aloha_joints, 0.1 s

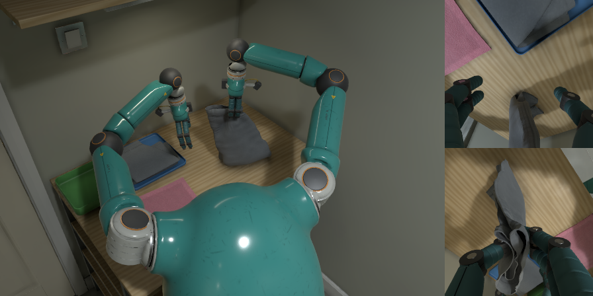R joints 135 69 -87 94 116 -97 -106, 505 -184 1045, -3 1 -100, -94 34 3, 0, tips 0 -10 145, 12 4 147, -12 5 147. L joints 109 31 -52 71 -91 101 45, 553 -30 950, -7 -19 -98, 95 -32 0, 100, tips 0 59 146, 12 -58 147, -12 -58 147. Torso joints 394. Base. Camera -436 239 1820, 68 -28 -67, -35 -94 4
[1.906, 0.539, -0.914, 1.239, -1.589, 1.755, 0.777, 0.79, 0.000, 0.059, 0.146, 0.012, -0.058, 0.147, -0.012, -0.058, 0.147, 2.353, 1.201, -1.510, 1.639, 2.024, -1.686, -1.846, 0.00, 0.000, -0.010, 0.145, 0.012, 0.004, 0.147, -0.012, 0.005, 0.147, 0.394, 0.000, 0.000, 0.000]

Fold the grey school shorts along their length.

[1.901, 0.538, -0.916, 1.239, -1.590, 1.751, 0.776, 0.80, 0.000, 0.059, 0.146, 0.012, -0.059, 0.146, -0.012, -0.059, 0.147, 2.349, 1.214, -1.533, 1.719, 2.032, -1.635, -1.794, 0.00, 0.000, 0.016, 0.131, 0.012, -0.016, 0.136, -0.012, -0.016, 0.136, 0.395, 0.000, 0.000, 0.000]
